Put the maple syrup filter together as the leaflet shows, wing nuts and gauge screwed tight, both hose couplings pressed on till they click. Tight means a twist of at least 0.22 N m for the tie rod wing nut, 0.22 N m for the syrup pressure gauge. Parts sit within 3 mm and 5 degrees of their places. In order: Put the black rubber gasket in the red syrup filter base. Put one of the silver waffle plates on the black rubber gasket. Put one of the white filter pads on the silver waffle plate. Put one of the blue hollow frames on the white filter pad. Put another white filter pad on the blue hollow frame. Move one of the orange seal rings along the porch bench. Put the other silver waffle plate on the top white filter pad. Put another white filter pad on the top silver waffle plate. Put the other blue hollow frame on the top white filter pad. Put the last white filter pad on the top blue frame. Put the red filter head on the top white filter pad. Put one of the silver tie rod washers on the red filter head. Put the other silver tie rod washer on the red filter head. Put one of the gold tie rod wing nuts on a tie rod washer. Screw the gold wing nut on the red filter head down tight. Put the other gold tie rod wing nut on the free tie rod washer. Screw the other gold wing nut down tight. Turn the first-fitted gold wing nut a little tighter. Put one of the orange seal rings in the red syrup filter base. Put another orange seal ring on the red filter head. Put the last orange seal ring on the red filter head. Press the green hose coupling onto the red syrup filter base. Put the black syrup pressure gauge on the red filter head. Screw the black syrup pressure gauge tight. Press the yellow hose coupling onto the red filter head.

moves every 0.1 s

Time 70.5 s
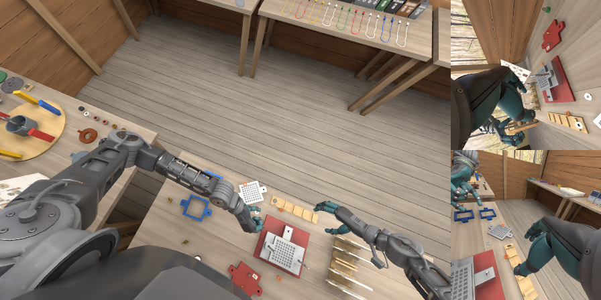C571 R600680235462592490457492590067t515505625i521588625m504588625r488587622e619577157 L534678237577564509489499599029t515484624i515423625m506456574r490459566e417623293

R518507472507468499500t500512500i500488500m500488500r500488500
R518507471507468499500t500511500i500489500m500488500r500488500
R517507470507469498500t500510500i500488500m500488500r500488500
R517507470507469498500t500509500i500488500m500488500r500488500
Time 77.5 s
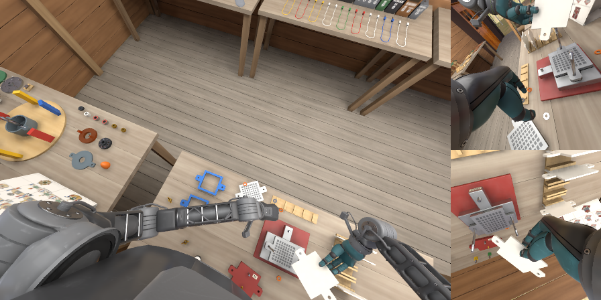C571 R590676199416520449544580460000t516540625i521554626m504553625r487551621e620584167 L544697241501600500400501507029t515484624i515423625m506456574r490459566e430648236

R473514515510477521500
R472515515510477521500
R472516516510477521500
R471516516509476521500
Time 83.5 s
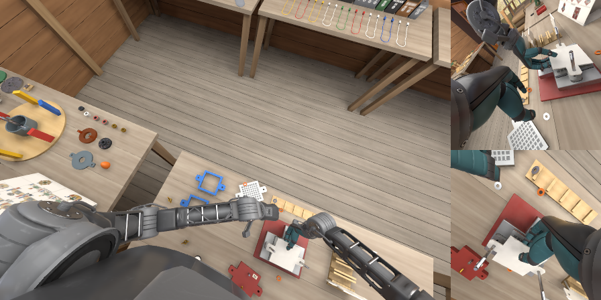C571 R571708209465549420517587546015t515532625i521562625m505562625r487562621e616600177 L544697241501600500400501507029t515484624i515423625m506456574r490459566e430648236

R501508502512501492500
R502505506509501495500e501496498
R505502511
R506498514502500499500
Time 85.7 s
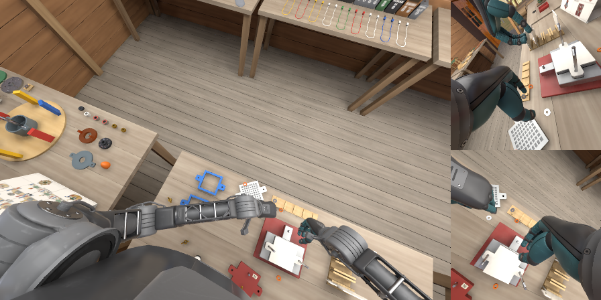C571 R576681221478582447533557575015t515532625i521562625m504562625r487562621e619580160 L541698244500600500400500503029t515484624i515423625m506456574r490459566e429648238

L480504526500494501500e481498521
L475503531500492501500e477496524
L471502537500491501500e473494528
L468499542500490501500e470491531
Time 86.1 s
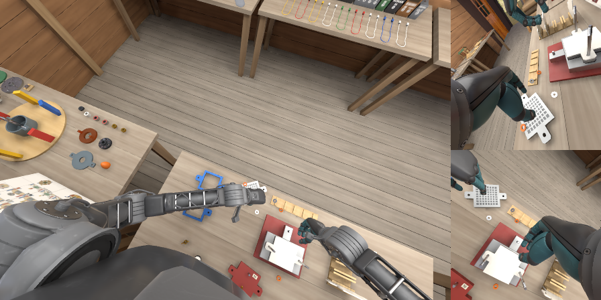C571 R576681221478582447533557575015t515532625i521562625m504562625r487562621e619580160 L530699258498600500400498492029t515484624i515423625m506456574r490459566e419646247

L465496545500489502500e467487533
L462493547500488501500e465482534
L461489548500487501500e463478534
L460485548500487501500e463474534
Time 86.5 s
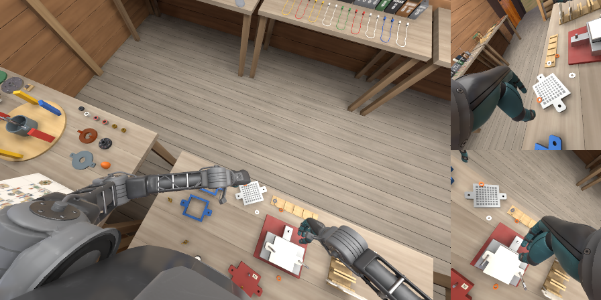C571 R576681221477582447533557575015t515532625i521562625m504562625r487562621e619580160 L514696278497600499404497474029t515484624i515423625m506456574r490459566e404639261

L461480547501487500500e464470532
L461477544501487500500e464467529
L462475540500487499500e466465526
L465474537500488499500e469464522
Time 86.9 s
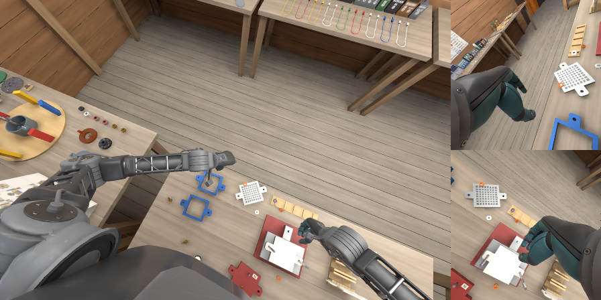C571 R576681221477582447533557575015t515532625i521562625m504562625r487562621e619580160 L498686296498600499410498456029t515484624i515423625m506456574r490459566e389626274

L468473533501488499500e472464518
L471473528501489499500e476465515
L474476523500491499500e479467511
L478478519500492499500e482470508
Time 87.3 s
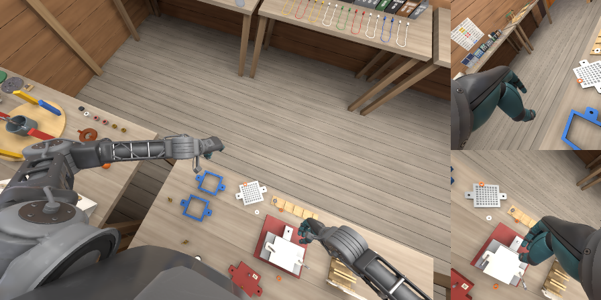C571 R576680221478582447533557575015t515532625i521562625m504562625r487562621e619580160 L486675307499600500418499443029t515484624i515423625m506456574r490459566e378611280

L482481514500493499500e486475505
R500500500 L486485510500495500500e489481503
L490489507500496500500e493487502
L495494504e496493501
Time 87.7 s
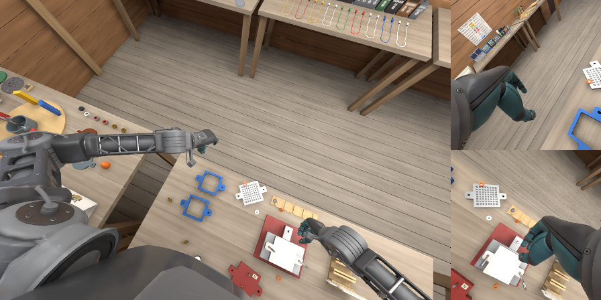C571 R576681221478582447533557575015t515532625i521562625m504562625r487562621e619580160 L481669311500600500422500437029t515484624i515423625m506456574r490459566e373602282

L498498501e499497501
hold
hold
hold
B500502498
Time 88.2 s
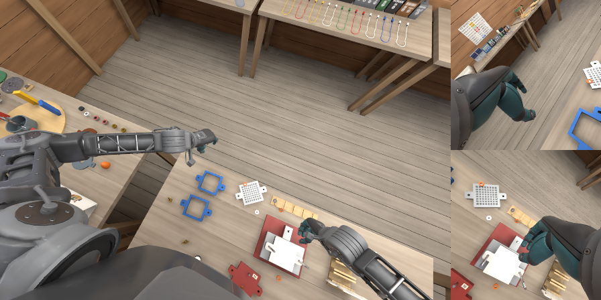C571 R576680221478582447533557575015t515532625i521562625m504562625r487562621e619580160 L480669311500600500422500437029t515484624i515423625m506456574r490459566e373601282

B500509493
B499519486
L498500501 B498529479
B498538472
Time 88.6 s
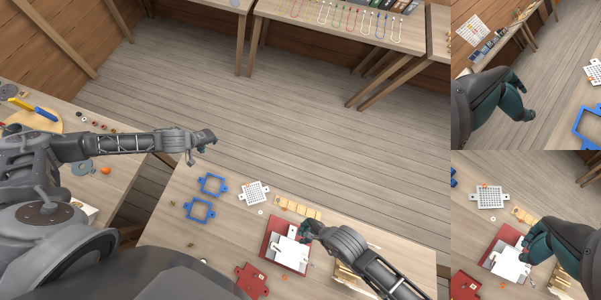C571 R574680218476582448536557574015t515532625i521562625m504562625r487562621e617580157 L481669312500600500420500440029t515484624i515423625m506456574r490459566e374601285

B497546465
B494554459
B492560455
B490565452
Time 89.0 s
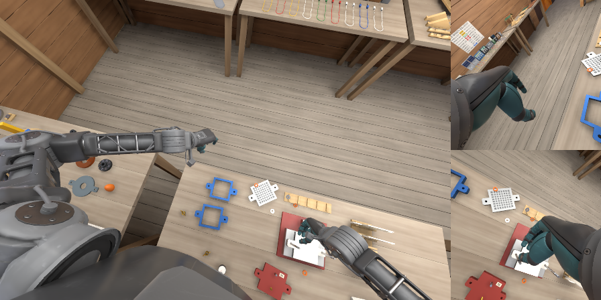C571 R573681221477582448534557575015t515532625i521562625m504562625r487562621e619581162 L479670314500600500421500438029t515484624i515423625m506456574r490459566e373602283

B487567450
B483568448
B481568448
B479566449
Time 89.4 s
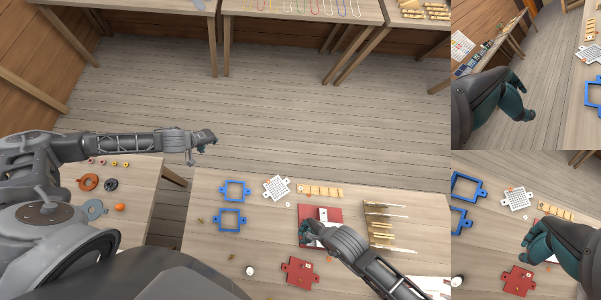C570 R574676223477582447534557575015t515532625i521562625m504562625r487562621e618576162 L480665315500600500422500438029t515484624i515423625m506456574r490459566e372597287

B478562452
B477556455
B478550459
B479543464
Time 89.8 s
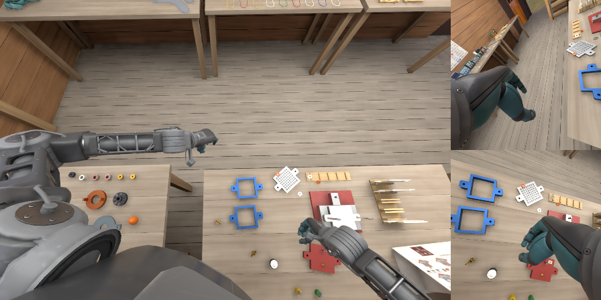C571 R576679220477582448534557575015t515532625i521562625m504562625r487562621e622578161 L482667312500600500422500438029t515484624i515423625m506456574r490459566e375599283

B482535470
B485526477
B490517484
B495509492
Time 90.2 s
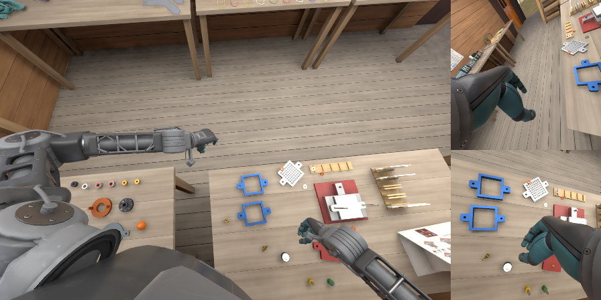C571 R581682221478582447532557575015t515532625i521562625m504562625r487562621e626582161 L485671310500600500423500436029t515484624i515423625m506456574r490459566e378603280

hold
hold
hold
hold
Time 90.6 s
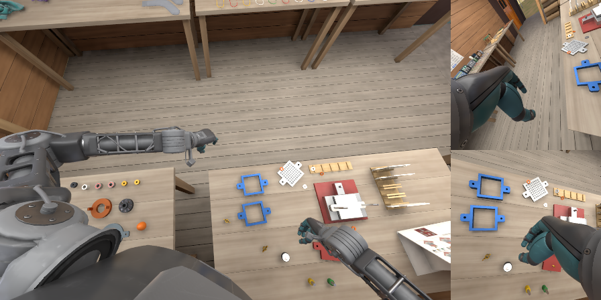C571 R581682221478582447532557575015t515532625i521562625m504562625r487562621e626582161 L485670310500600500423500436029t515484624i515423625m506456574r490459566e378603280

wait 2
Rt500499500i500503501m500499500
Rt499489502i499514503m500492494r501495497
Rt500473502i497530502m501482475r502482482
Rt500464499i495536498m501483460r502476462
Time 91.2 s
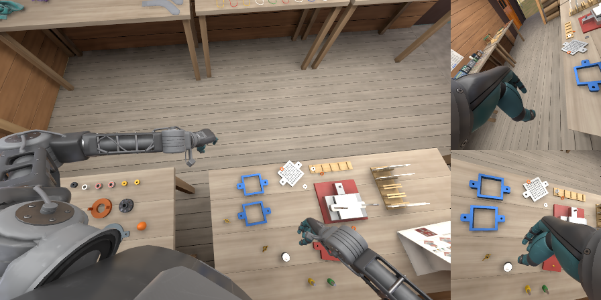C571 R581682221478582447532557575028t514521627i520576628m504552616r489555616e626582161 L485670310500600500423500436029t515484624i515423625m506456574r490459566e378603280

Rt501467496i495529495m501493461r501484452
Ri497516496m501500475r500497468
Rm501500489r501501486
Rr501501495
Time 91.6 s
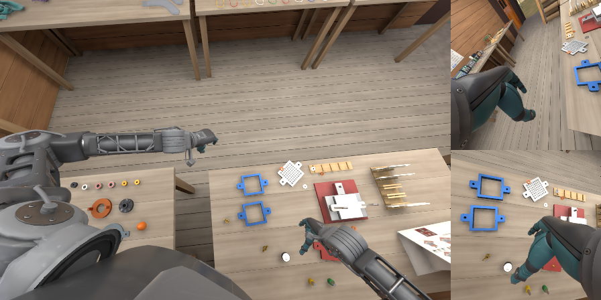C571 R581682221478582447532557575071t515489623i515606624m506544576r490540570e626582161 L485670310500600500423500436029t515484624i515423625m506456574r490459566e378603280

Rr501501496
Rm500500499r500501497
hold
hold
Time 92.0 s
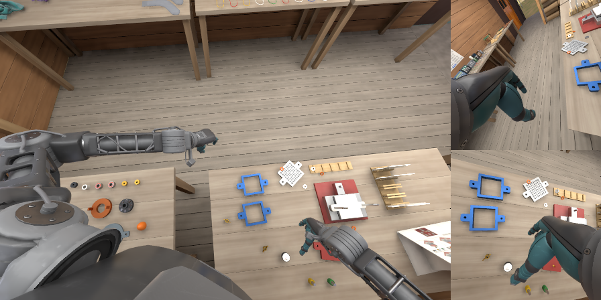C571 R581682221478582447532557575072t515488623i515606624m506543574r490540566e626582161 L485670310500600500423500436029t515484624i515423625m506456574r490459566e378603280

R495509506505497503500t500506502i500494502 L505507489503508499500
R489520512511493506500t500518502i500482502 L510514478506516498500
R483532518516490509500 L514521467509523497500
R480540523520487511500i500488500 L516524463511527496500
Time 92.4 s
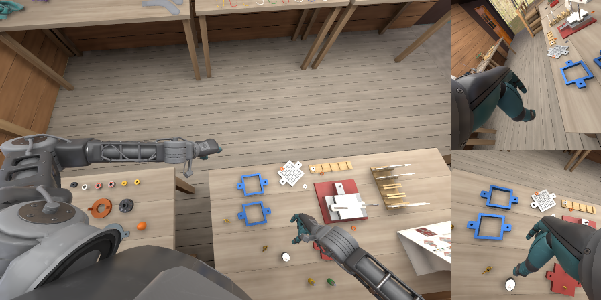C571 R576692227475588459518546587047t516504625i515589626m506543574r490540566e626585163 L490677301504599509410508458029t515484624i515423625m506456574r490459566e378605278

R478544526523486512500t500509499i500491499 L518526461512529495500
R477545527524486513500i500494500 L518526461511530495500
R478544526524486513500t500505500m500500499r500500499 L517526460511530496500
R480542525523486512500t500504500i500496500m499500500 L517525461511530496500
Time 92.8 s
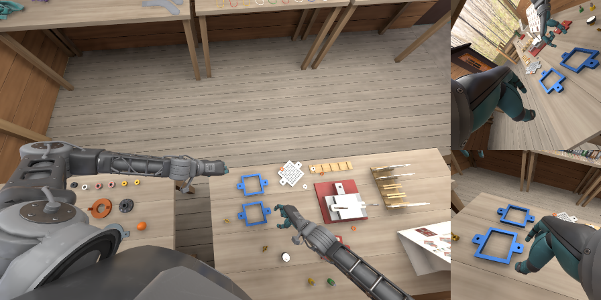C571 R566711239464592482491516598036t515511624i515582626m506543574r490540566e623598171 L498688284517596522402517502029t515484624i515423625m506456574r490459566e381611276

R485532519518490509500t500504500i500496500m500500501 L518526461511529495500
R491521514512494505500m500500501 L518526462511529495500
R495512506506497503500t500501500i500498500 L517526461511530496500
R498505503t500507499i500492499m500500498r500500499 L517526462511530496500
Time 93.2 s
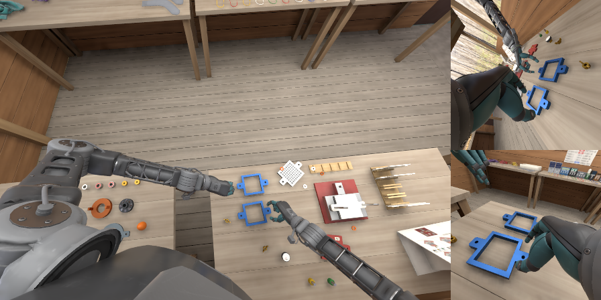C571 R562719244458590492482500598031t515514624i515578625m506543575r490540565e620606179 L506698268534590526413519546029t515484624i515423625m506456574r490459566e389616280

R500501502501499500500t500502500i500497500m500500499r500500501 L517526463511529496500
Rt500507499i500493499m500500498r500500499 L518526462511529496500
R500500500500500500500t500498500i500504500m500500501r500500501 L518526462511530496500
L518526463511530496500
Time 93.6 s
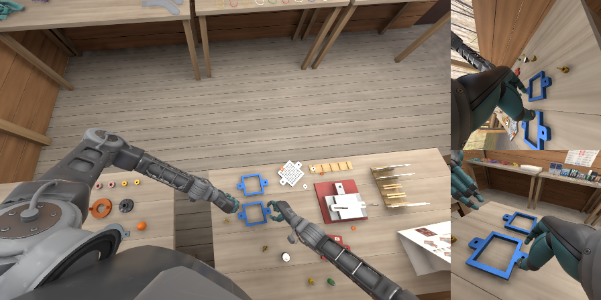C571 R562719244458591492481500598025t515519624i515574625m506543573r490540565e620606179 L515709252551583523443513581029t515484624i515423625m506456574r490459566e407620290

L518526463511529496500
Rt500498501 L517525465511528496500
L513520472509523497500
L509513481506516498500
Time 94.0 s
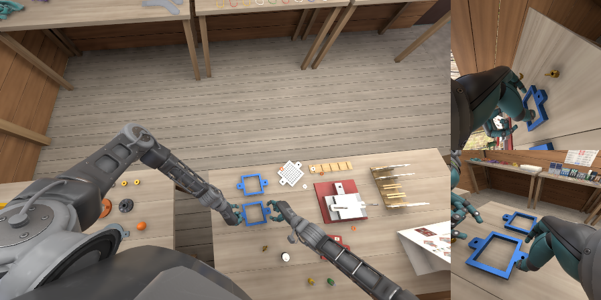C571 R562719244458591492482500598030t515516625i515577625m506543574r490540566e620606179 L522718239562577514476502597029t515484624i515423625m506456574r490459566e429622295

L505507489503509499500
L503503495501504500500
L501501498
hold
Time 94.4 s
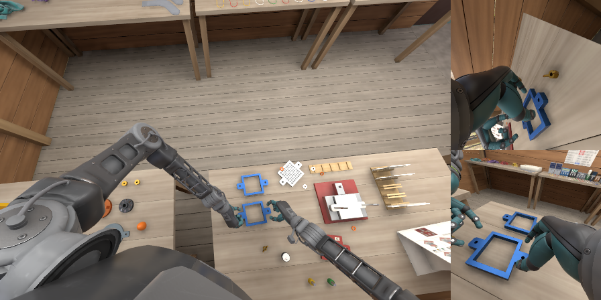C571 R562719244458591492482500598030t515516625i515577625m506543574r490540566e620606179 L523720237563576512482500598029t515484624i515423625m506456574r490459566e436621296

hold
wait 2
R501510500 L499510499
R501519499 L499518498
R501520499 L498519497
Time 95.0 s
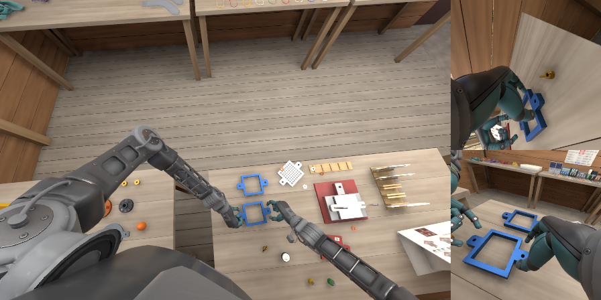C571 R562723244458591492482500598030t515516625i515577625m506543574r490540566e619609181 L522723236563577511482500598029t515484624i515423625m506456574r490459566e436624294

R501515500 L499515499
R501513500 L500513500
R499511499 L500511500
R500507499 L500506500
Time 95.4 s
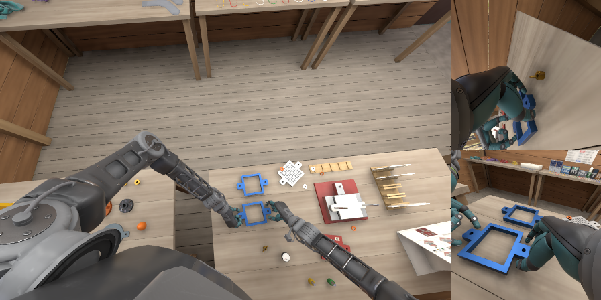C571 R562729244458590492481500598030t515516625i515577625m506543574r490540566e617612183 L522729236563577511482500598029t515484624i515423625m506456574r490459566e437627290

L500502501
hold
hold
R500499500t500506500i500496501 Lt500495500i500505500
L500499500
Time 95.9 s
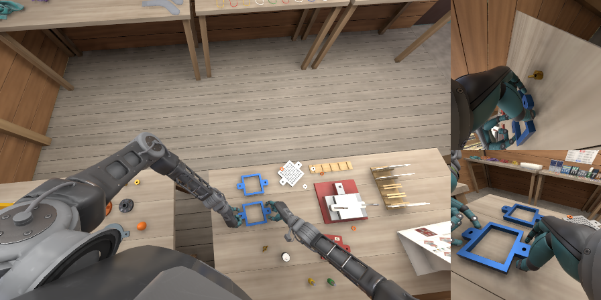C571 R562730244458591492481500598029t515516625i515577625m506543574r490540566e616613183 L522730236563576512482500598029t515484624i515423625m506456574r490459566e437627290

Rt500506500i500496500 Li500505500
Rt500505500i500494500 L500501500t500497500i500505500
R500501500t500505500i500494500 Lt500497500i500505500
Rt500505500 Lt500497500i500506500
